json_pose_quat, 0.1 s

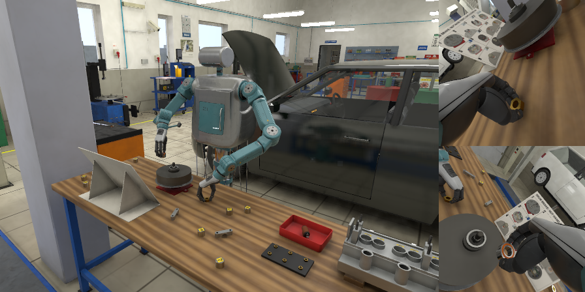R 462 -76 193, 0 0 -100, 91 42 0, 33, tips 16 21 124, 23 70 125, 7 69 125. L 456 243 15, 0 0 -100, -67 74 -1, 20, tips 15 -28 124, 24 -64 126, 6 -62 125. Base. Camera 1424 1064 715, -75 -58 -31, -61 79 1
{"right": {"position": [0.462, -0.076, 0.193], "rotation": [0.002, 0.540, 0.842, 0.000], "gripper": 0.033, "thumb": [0.016, 0.021, 0.124], "index": [0.023, 0.070, 0.125], "middle": [0.007, 0.069, 0.125]}, "left": {"position": [0.456, 0.243, 0.015], "rotation": [0.002, -0.361, 0.933, -0.002], "gripper": 0.020, "thumb": [0.015, -0.028, 0.124], "index": [0.024, -0.064, 0.126], "middle": [0.006, -0.062, 0.125]}, "base": [0.000, 0.000, 0.000]}

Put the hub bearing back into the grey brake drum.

{"right": {"position": [0.452, -0.033, 0.200], "rotation": [0.001, 0.540, 0.842, -0.001], "gripper": 0.019, "thumb": [0.016, 0.035, 0.122], "index": [0.023, 0.063, 0.124], "middle": [0.006, 0.062, 0.123]}, "left": {"position": [0.455, 0.243, 0.015], "gripper": 0.004, "thumb": [0.017, -0.038, 0.122], "index": [0.023, -0.056, 0.123], "middle": [0.006, -0.059, 0.124]}}
